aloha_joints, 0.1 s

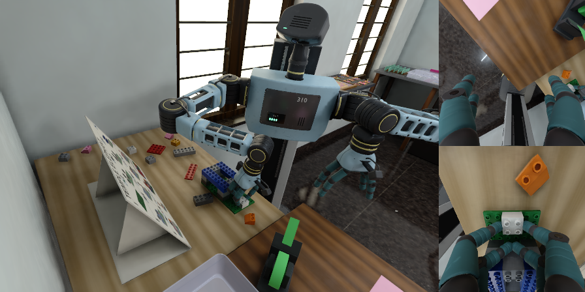R joints 82 38 -92 117 -94 98 -61, 363 -126 30, -11 -17 -98, 77 -64 3, 26, tips 18 -20 130, 19 22 131, -19 7 126, -19 -5 126. L joints 101 44 -83 108 -78 102 -14, 431 151 190, -1 0 -100, 19 -98 0, 112, tips 19 66 131, 19 -66 131, -19 -66 131, -19 66 131. Torso joints 553. Base. Camera 1007 -123 624, -84 -12 -53, -19 98 8
[1.755, 0.776, -1.441, 1.884, -1.358, 1.777, -0.240, 1.00, 0.019, 0.066, 0.131, 0.019, -0.066, 0.131, -0.019, -0.066, 0.131, -0.019, 0.066, 0.131, 1.430, 0.657, -1.602, 2.038, -1.649, 1.708, -1.056, 0.24, 0.018, -0.020, 0.130, 0.019, 0.022, 0.131, -0.019, 0.007, 0.126, -0.019, -0.005, 0.126, 0.553, 0.000, 0.000, 0.000]

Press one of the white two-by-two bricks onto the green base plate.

[1.757, 0.777, -1.439, 1.886, -1.357, 1.778, -0.238, 1.00, 0.019, 0.066, 0.131, 0.019, -0.066, 0.131, -0.019, -0.066, 0.131, -0.019, 0.066, 0.131, 1.433, 0.656, -1.599, 2.041, -1.644, 1.713, -1.051, 0.29, 0.018, -0.024, 0.130, 0.019, 0.026, 0.131, -0.019, 0.011, 0.126, -0.019, -0.009, 0.126, 0.552, 0.000, 0.000, 0.000]
